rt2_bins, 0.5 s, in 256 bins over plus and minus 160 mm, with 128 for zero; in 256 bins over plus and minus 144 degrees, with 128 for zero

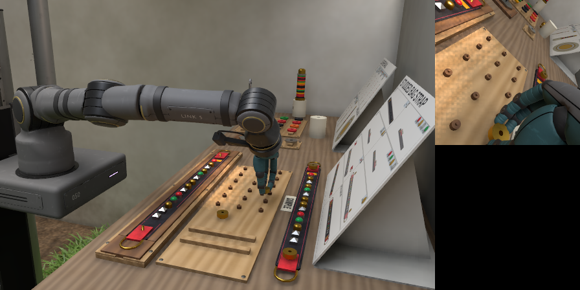R 619 23 817, 0 0 -100, 11 99 0, 16, tips 13 25 104, 20 53 105, 6 54 105. Base. Camera 778 -741 1140, -32 91 -28, 94 33 1

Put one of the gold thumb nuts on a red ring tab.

0 75 196 131 128 128 160 254 129 131 126 128 126 127 127 127 127 128 128 128
